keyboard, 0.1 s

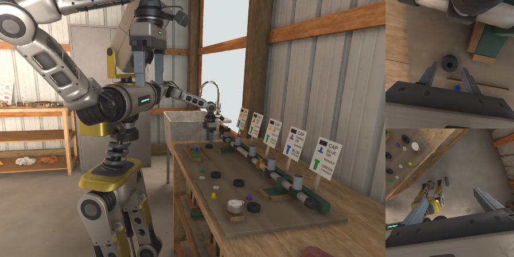R -100 31 619, 0 100 0, -21 0 -98, 110. L 113 436 1515, 0 100 0, 22 0 -97, 57. Base. Camera 499, 1 23 97, 100 -2 0

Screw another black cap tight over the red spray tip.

L> d1 f1
